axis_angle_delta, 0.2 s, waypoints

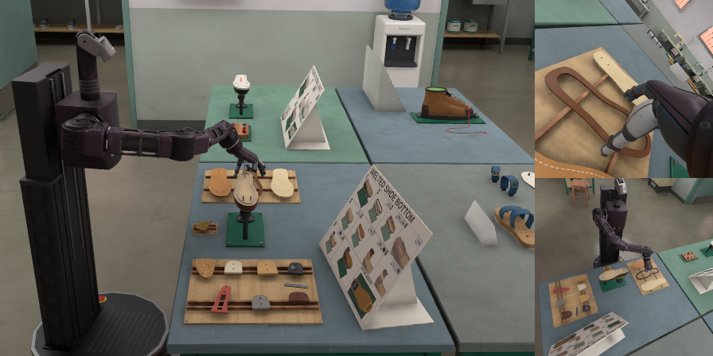R 536 216 47, 1 0 -100, 97 24 1, 81, tips 13 -11 103, 20 89 104, 5 90 105, -9 33 56, -18 32 50. Base. Camera 867 -1817 970, -12 90 -41, 99 14 2

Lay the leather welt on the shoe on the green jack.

position: 0.3 0.6 -0.6; thumb: 0.0 0.0 0.0; ring: 0.0 0.0 0.0; little: 0.0 0.0 0.0
